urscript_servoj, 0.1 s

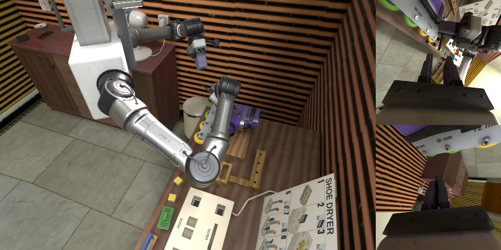R joints 59 51 -55 120 -82 72 113, 438 -136 222, -3 65 -76, -78 -49 -39, 5. L joints 75 29 -61 124 87 -71 -85, 403 -27 323, 4 -70 -71, 4 -71 70, 24. Torso joints 321. Base. Camera 150 -894 878, 14 68 -72, 97 -23 -3
servoj([1.0213, 0.8877, -0.9577, 2.1027, -1.4282, 1.2632, 1.9670]) # right
rq_move(241) # right
servoj([1.3109, 0.4980, -1.0584, 2.1558, 1.5194, -1.2396, -1.4851]) # left
rq_move(189) # left
set_torso([0.321])
set_base([0.000, 0.000, 0.0000])

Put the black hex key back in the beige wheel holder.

servoj([0.9774, 0.8982, -0.9366, 2.0933, -1.3866, 1.2125, 1.9370]) # right
rq_move(255) # right
servoj([1.2935, 0.4516, -1.0920, 2.1054, 1.4696, -1.2218, -1.5005]) # left
set_base([0.000, 0.000, 0.0002])
